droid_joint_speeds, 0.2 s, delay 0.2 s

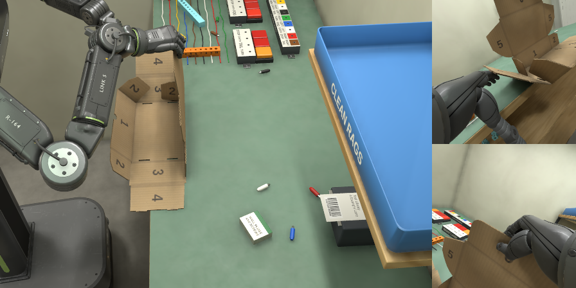R joints 48 40 -47 127 23 -68 67, 537 -65 1125, 40 40 -82, 89 5 46, 0, tips 15 35 102, 17 46 105, 4 42 103, -10 40 102, -23 42 92. L joints 1 58 -29 123 44 -31 27, 435 170 913, 14 -40 -91, -89 35 -29, 81, tips 12 27 94, 18 -105 94, 3 -105 95, -11 -106 92, -25 -101 74. Torso joints 789. Base. Camera 454 -1079 1835, 13 68 -72, 98 -18 0

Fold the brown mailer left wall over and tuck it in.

[0.00, 0.00, 0.00, -0.01, 0.00, 0.00, 0.00, 1.00, 0.000, 0.000, 0.000, 0.000, 0.000, 0.000, 0.000, 0.000, 0.000, 0.000, 0.000, 0.000, 0.000, 0.000, 0.000, -0.33, -0.67, 0.07, 0.04, -0.59, 0.36, -0.08, 0.00, 0.000, 0.000, 0.000, 0.000, 0.000, 0.000, 0.000, 0.000, 0.000, 0.000, 0.000, 0.000, 0.000, 0.000, 0.000, 0.000, 0.000, 0.000, 0.00]
